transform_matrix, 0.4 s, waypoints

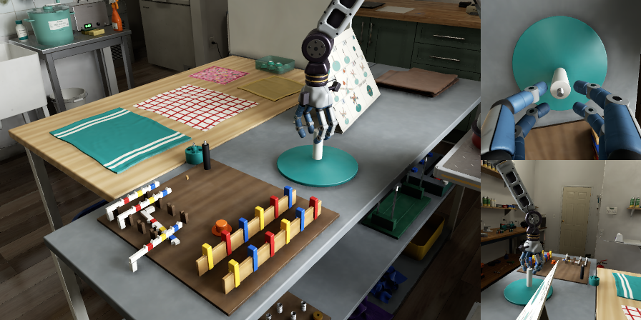R 657 212 974, -1 0 -100, -98 17 1, 37, tips 18 -27 147, 18 27 147, -18 26 147, -18 -26 147. Base. Camera 77 1132 1499, 60 -63 -49, -74 -67 -4
matrix: -0.175 -0.985 -0.012 0.657 -0.985 0.175 0.001 0.212 0.001 0.012 -1.000 0.974; gripper: 0.037; thumb: 0.018 -0.027 0.147; index: 0.018 0.027 0.147; middle: -0.018 0.026 0.147; ring: -0.018 -0.026 0.147
base: 0.000 0.000 0.000

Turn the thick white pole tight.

matrix: 0.281 -0.960 -0.012 0.649 -0.960 -0.281 -0.003 0.211 0.000 0.012 -1.000 0.974; thumb: 0.018 -0.026 0.147
